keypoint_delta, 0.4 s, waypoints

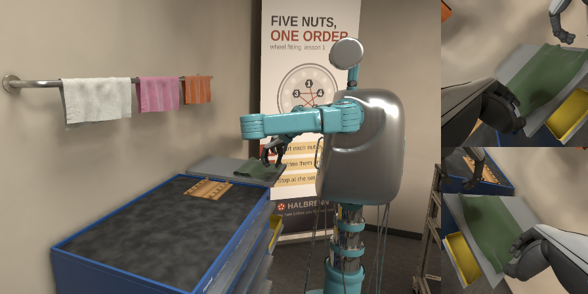R 310 404 1478, 7 100 0, -99 7 9, 24, tips 15 27 124, 22 66 125, 4 67 126. L 234 404 1266, 1 100 0, 87 -1 -49, 24, tips 15 -27 124, 21 -66 126, 4 -67 126. Base. Camera 1439, 0 24 97, 100 1 0

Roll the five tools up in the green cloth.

R496492503500501499492500502t500500500i499501500m500500500 L495493501496500502503499498t500500500i500500500m500501500 B500500500
